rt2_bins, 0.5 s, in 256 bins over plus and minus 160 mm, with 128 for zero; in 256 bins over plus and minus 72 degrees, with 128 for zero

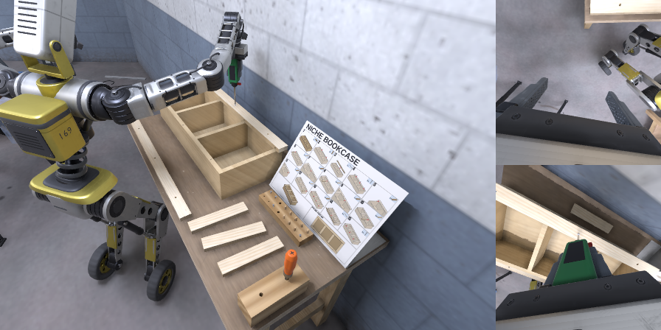R 522 -414 317, 2 -1 -100, 1 -100 1, 42. L 327 301 272, 1 0 -100, -82 -57 0, 110. Base. Camera -559 -826 810, 71 23 -66, 31 -95 1

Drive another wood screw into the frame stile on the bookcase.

0 128 128 125 128 128 128 181 128 128 128 128 128 128 0 128 128 128
